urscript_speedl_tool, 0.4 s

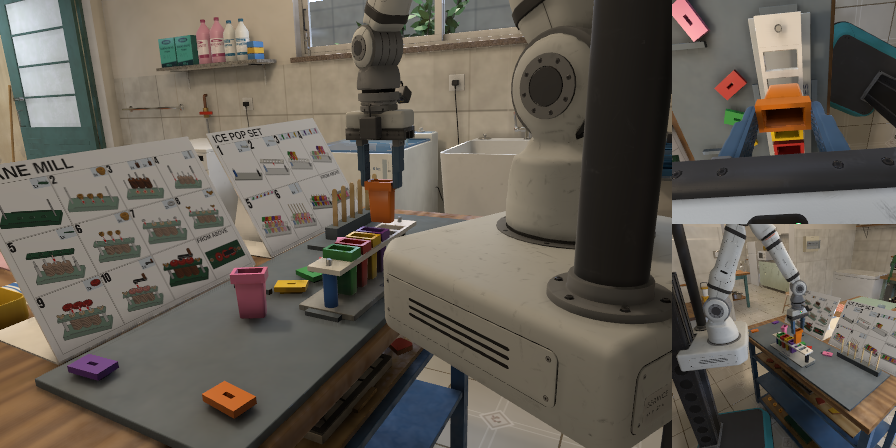R 72 167 888, 0 100 0, 86 0 -51, 51. Base. Camera 1171, -1 26 96, 100 5 0

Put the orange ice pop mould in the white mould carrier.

speedl(in_tool([0.002, -0.003, 0.053, 0.00, 0.00, 0.00]), a=5)
rq_move(158)
set_base([0.000, 0.000, 0.000])
